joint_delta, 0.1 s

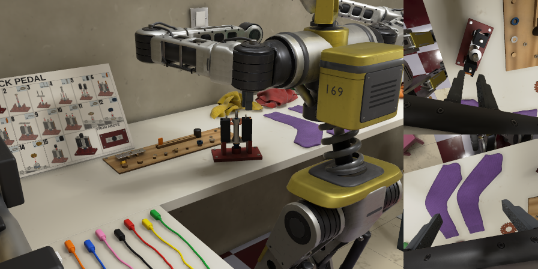R joints 100 78 -78 132 -74 105 -124, 299 -291 1052, 0 0 -100, 0 100 0, 110. L joints 95 21 -88 124 95 -92 -11, 291 26 986, 1 1 -100, 91 -41 1, 23. Torso joints 411. Base. Camera -619 805 1347, 78 -52 -36, -57 -82 -3

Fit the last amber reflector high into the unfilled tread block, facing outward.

R502499501499502502501500 L525550497485526498611504 T499
